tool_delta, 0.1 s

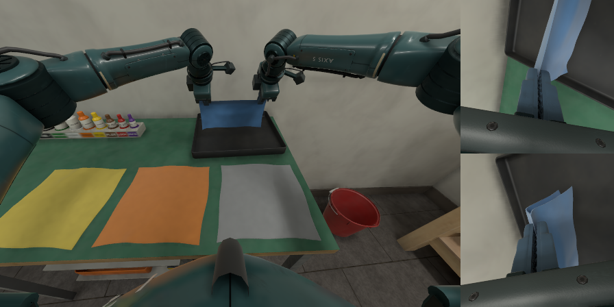R 112 228 559, -4 83 56, 6 56 -82, 2. L -88 226 544, -4 83 56, 5 56 -82, 2. Base. Head 0 41. Camera 399, 0 66 75, 100 0 0

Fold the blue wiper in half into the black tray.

R502482517507500500498 L499484517507499500499 B500500500 E500500
